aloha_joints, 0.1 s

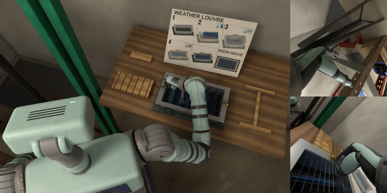R joints -10 35 30 115 104 -86 -17, 367 -404 948, 27 18 -95, 79 52 33, 0, tips 18 37 68, 14 45 106, 5 37 63. L joints 32 17 -64 78 64 -152 108, 342 206 738, -46 74 -49, -87 -27 40, 81, tips 13 10 103, 18 -89 104, 3 -90 105. Torso joints 304. Base. Camera -167 -179 1968, 44 -9 -89, -28 -96 -5
[0.567, 0.305, -1.126, 1.355, 1.121, -2.653, 1.889, 1.00, 0.013, 0.010, 0.103, 0.018, -0.089, 0.104, 0.003, -0.090, 0.105, -0.171, 0.606, 0.531, 2.008, 1.808, -1.495, -0.296, 0.00, 0.018, 0.037, 0.068, 0.014, 0.045, 0.106, 0.005, 0.037, 0.063, 0.304, 0.000, 0.000, 0.000]

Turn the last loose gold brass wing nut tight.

[0.567, 0.307, -1.127, 1.356, 1.120, -2.650, 1.888, 1.00, 0.013, 0.010, 0.103, 0.018, -0.089, 0.104, 0.003, -0.089, 0.105, -0.217, 0.587, 0.532, 2.075, 1.795, -1.486, -0.277, 0.00, 0.018, 0.037, 0.067, 0.014, 0.042, 0.105, 0.005, 0.037, 0.063, 0.304, 0.000, 0.000, 0.000]
